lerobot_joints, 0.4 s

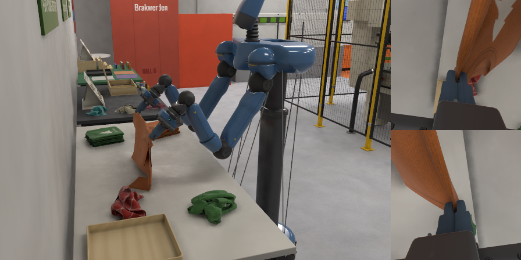R joints -5 27 126 -4 -108 -87, 612 -182 272, 71 -1 -71, 71 -1 71, 5. L joints 6 27 125 5 -108 -93, 613 258 271, 70 0 -71, -71 0 -70, 4. Torso joints 608. Base. Camera 876 1766 800, -28 -91 -31, -96 29 0
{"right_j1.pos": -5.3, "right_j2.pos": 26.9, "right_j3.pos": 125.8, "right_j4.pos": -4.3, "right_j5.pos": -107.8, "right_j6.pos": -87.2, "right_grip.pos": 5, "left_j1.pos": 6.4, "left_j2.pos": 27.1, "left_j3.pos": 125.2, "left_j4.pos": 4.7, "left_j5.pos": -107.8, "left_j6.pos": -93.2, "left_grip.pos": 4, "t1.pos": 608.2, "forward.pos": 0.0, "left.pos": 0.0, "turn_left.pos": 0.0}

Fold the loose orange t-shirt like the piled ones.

{"right_j1.pos": -6.1, "right_j2.pos": 17.0, "right_j3.pos": 132.3, "right_j4.pos": -4.8, "right_j5.pos": -105.2, "right_j6.pos": -86.6, "right_grip.pos": 7, "left_j1.pos": 7.3, "left_j2.pos": 17.5, "left_j3.pos": 131.6, "left_j4.pos": 5.3, "left_j5.pos": -105.3, "left_j6.pos": -93.9, "left_grip.pos": 0, "t1.pos": 608.3, "forward.pos": 0.0, "left.pos": -0.1, "turn_left.pos": 0.0}
